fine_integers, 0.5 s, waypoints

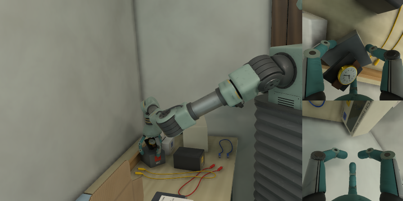R 526 40 253, 77 28 -57, 34 58 74, 29, tips 0 -22 133, 20 11 133, -19 11 133. L 498 478 66, 0 0 -100, -99 -17 -1, 86, tips 0 44 146, 50 -22 147, -50 -24 147. Base. Camera -652 857 625, 92 -31 -24, -34 -94 -8
52631,4048,25340,8792,21341,8146,2852,0,-2237,13286,1967,1112,13273,-1888,1093,13272,49837,47759,6639,-23949,20227,-5,8637,0,4395,14638,4972,-2246,14650,-4955,-2399,14660,0,0,0

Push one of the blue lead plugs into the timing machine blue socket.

52669,4091,25323,8798,21349,8145,2882,0,-2223,13282,2007,1091,13247,-1906,1112,13286,49701,47620,6312,-24029,20257,70,9705,0,5311,14606,5560,-2656,14636,-5557,-2760,14639,-6,-1,0
